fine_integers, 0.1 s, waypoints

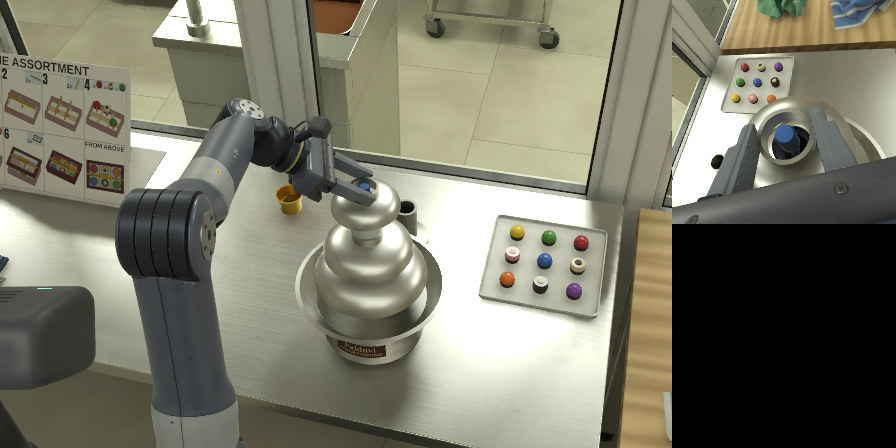R 331 -408 363, -34 -71 -62, -90 44 0, 44. Base. Camera -531 40 1298, 63 -29 -72, -48 -87 -7
33090,-40756,36296,12253,-19530,5928,4387,0,0,0

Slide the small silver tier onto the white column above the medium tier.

33065,-40759,34211,12245,-19516,5944,3394,3,1,0
